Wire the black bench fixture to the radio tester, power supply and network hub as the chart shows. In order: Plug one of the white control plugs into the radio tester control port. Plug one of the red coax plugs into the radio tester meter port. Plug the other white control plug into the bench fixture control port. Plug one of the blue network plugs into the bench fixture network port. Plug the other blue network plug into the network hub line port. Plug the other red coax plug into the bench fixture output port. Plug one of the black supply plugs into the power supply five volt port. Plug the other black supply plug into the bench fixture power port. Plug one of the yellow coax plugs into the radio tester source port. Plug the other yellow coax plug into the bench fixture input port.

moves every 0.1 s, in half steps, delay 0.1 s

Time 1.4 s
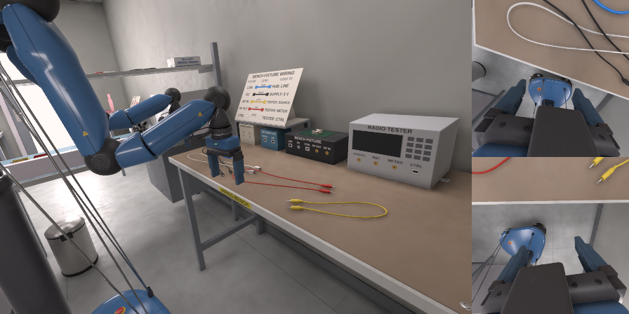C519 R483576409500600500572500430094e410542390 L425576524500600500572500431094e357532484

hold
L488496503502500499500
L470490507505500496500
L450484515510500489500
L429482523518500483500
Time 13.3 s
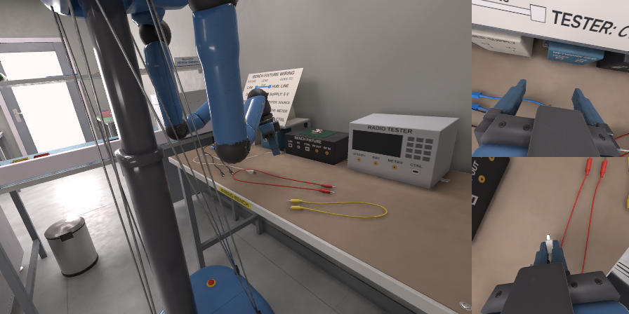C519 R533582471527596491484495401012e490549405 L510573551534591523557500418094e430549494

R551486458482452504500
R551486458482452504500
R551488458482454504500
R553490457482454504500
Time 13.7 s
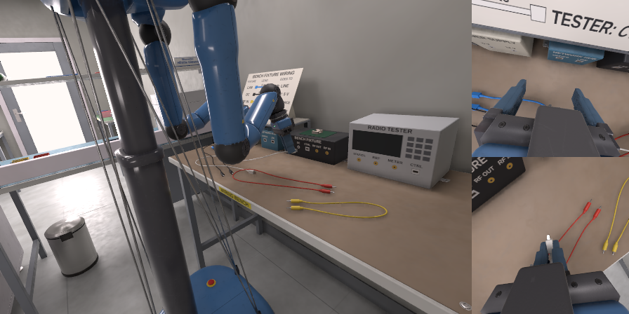C519 R545578461527596489521483404012e489549404 L510573551534591523557500418094e430549494

R555490457478454506500
R559490452473456504500
R566492447467458500500
R573492443461464492500
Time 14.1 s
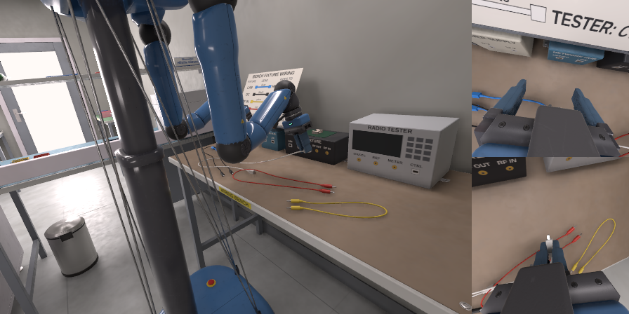C519 R558576451528594483553470421012e491549406 L510573551534591523557500418094e430549494

R576492442457470483500
R580492440457478474500
R584492438461486463500
R585494440462492456500
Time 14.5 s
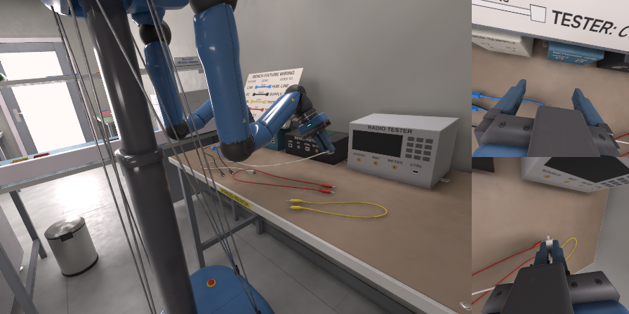C519 R575575438544582463563443448012e493549407 L510573551534591523557500418094e430549494

R584494443464496453500
R583494446466498452500
R581498446466498452500
R584502449466498452500
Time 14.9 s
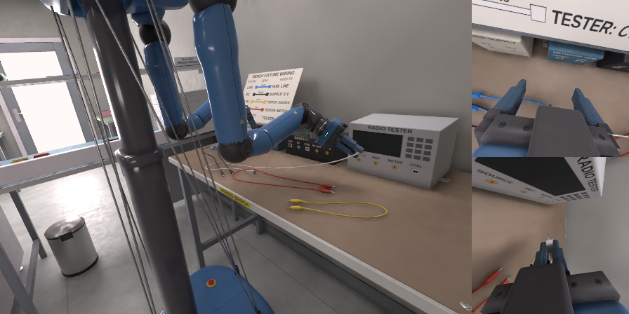C519 R594573425568550446540413470012e492549406 L510573551534591523557500418094e430549494

R587508450468498455500
R586516457474496464500
R578524468481496474500
R559524479488498484500
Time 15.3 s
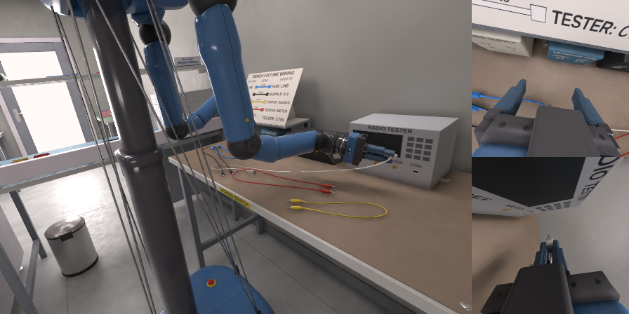C519 R613575414579512439509401493012e500549410 L510573551534591523557500418094e430549494

R539518488494498492500
R520510495
hold
hold
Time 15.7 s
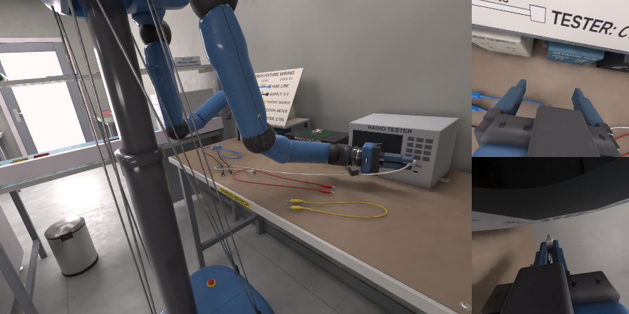C519 R623580410580502440502400499012e509547414 L510573551534591523557500418094e430549494

hold
hold
R500482500
R499460498
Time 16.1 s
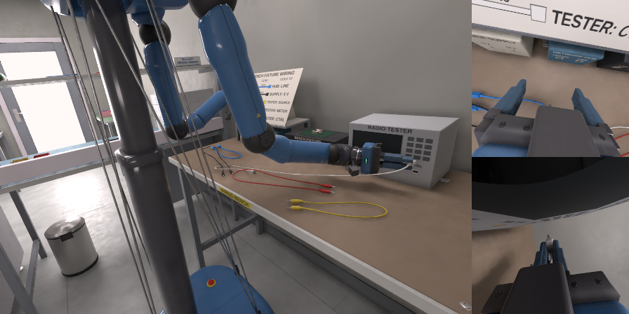C519 R622579410580502440502400499012e509547414 L510573551534591523557500418094e430549494

R496446497
R495440498
R497446499
R499462498
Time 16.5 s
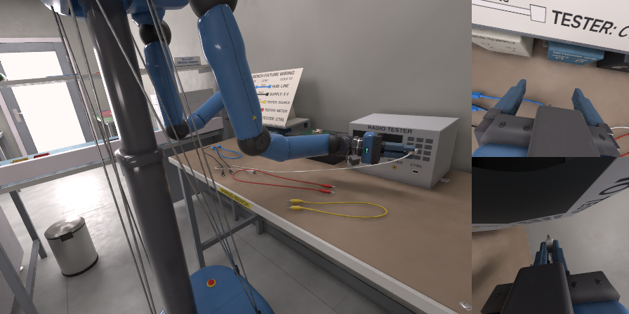C519 R622569410580502440502400498012e505548411 L510573551534591523557500418094e430549494

R499482498
R500494500
hold
hold
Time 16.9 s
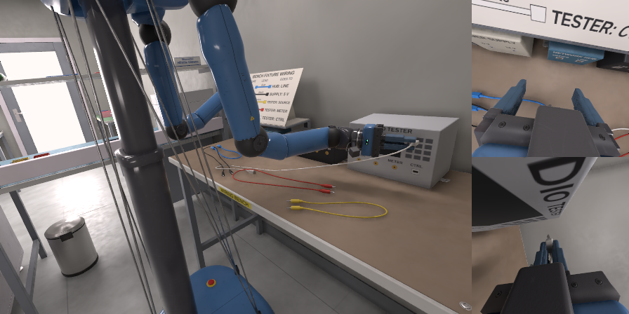C519 R622564410580502440502400499012e504548411 L510573551534591523557500418094e430549494

R500500500
R500510500e500510500 L500510500e500510500
R500526500e500528500 L500526500e500528500
R500540500e500540500 L500540500e500540500
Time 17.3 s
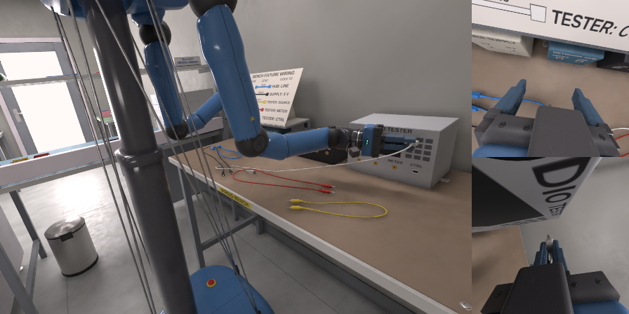C519 R622564410580502440502400499012e504549411 L510574551534591523557500418094e430550494

R502542499e500542500 L500542500e500542500
R502536499e500540500 L500536500e500540500
R500524500e499530498 L500524500e501528502
hold
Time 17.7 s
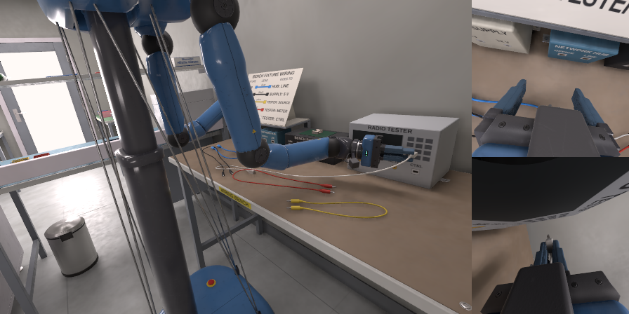C519 R622574410580502440502400499012e504558411 L510583551534591523557500418094e430559494

hold
hold
hold
hold
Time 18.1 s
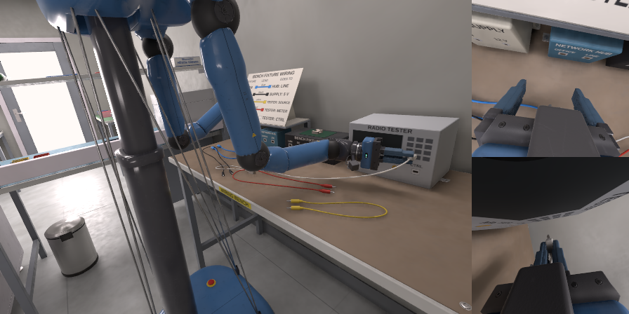C519 R622575410580502440502400499012e504559411 L510584551534591523557500418094e430561494

R490482494
R483470488
R490496494
R504530505499500498500
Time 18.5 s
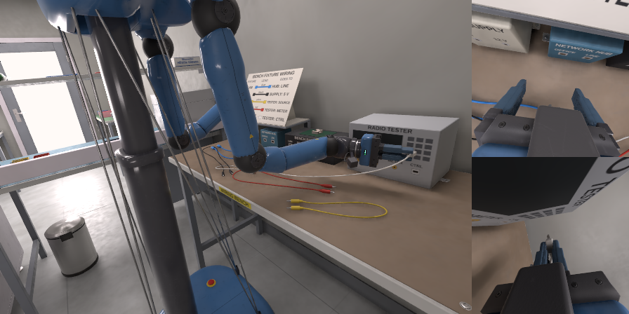C519 R620571408580502440502400498012e501560410 L510584551534591523557500418094e430561494

R514540511 L500500500
R517534512
R511518508
hold
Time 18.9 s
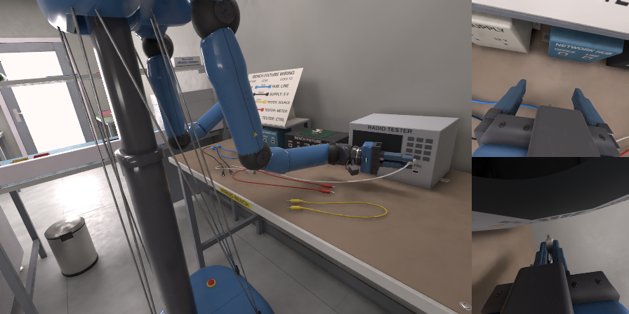C519 R623579411580501440501400499012e505559412 L510584551534591523557500418094e430561494

R497500499
hold
hold
hold
